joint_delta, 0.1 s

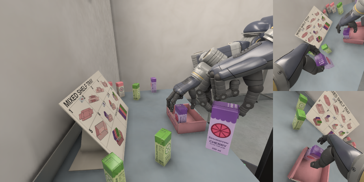R joints -1 78 -77 71 37 -83 64, 584 80 1000, 5 -3 -100, 100 7 5, 82, tips 15 -2 124, 24 95 126, 6 95 125, -10 41 63, -22 39 59. L joints 49 82 -44 66 77 -94 -25, 584 336 1142, 0 0 -100, -82 58 0, 43, tips 15 -18 124, 24 -75 126, 6 -76 126, -10 -42 56, -22 -42 51. Torso joints 602. Base. Camera 774 584 1293, 1 -93 -37, -100 2 -7

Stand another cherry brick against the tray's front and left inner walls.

R503525506505522485494501t500500500i500500500m500501500r500500502l501500500 L500501500500500499501485t500488498i499507499m500507498r500500500l501500500
